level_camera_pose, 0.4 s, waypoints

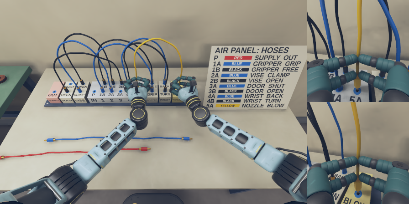R 119 515 502, -31 4 95, 95 1 31, 0, tips 19 -8 109, 19 8 109, -19 9 109, -19 -10 109. L -78 516 500, -11 6 99, 99 -1 11, 0, tips 19 8 109, 19 -8 109, -19 -10 109, -19 9 110. Base. Head 0 54. Camera 642, 0 81 58, 100 0 0
R530629375469504595595501531000t500500500i500500500m500500500r500500500 L480629375489506599599499511000t500500500i500500500m500500500r500500500 B500500500 E500500

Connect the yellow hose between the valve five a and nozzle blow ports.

R530630375469504595595501531000t500503498i500495497m500495497r500505496 L480630375489506599599499511000t500497498i500505497m500506496r500495496
